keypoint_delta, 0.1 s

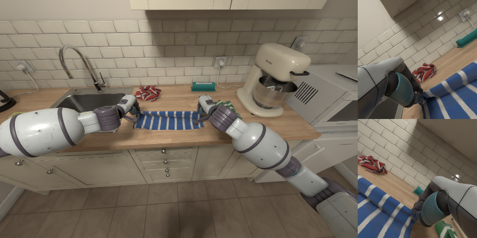R 127 460 532, -5 87 48, -9 -49 87, 0, tips 20 46 153, 30 57 153, 5 60 154. L -253 466 548, 2 87 50, -3 50 -87, 0, tips 21 -43 155, 29 -60 154, 6 -59 154. Base. Head -5 45. Camera 1449, 0 71 71, 100 0 0

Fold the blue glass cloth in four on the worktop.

R501519477500494511500487517t503515496i499494498m501496498 L499515484502494513503492511t502480494i500509497m500503498 B500500500
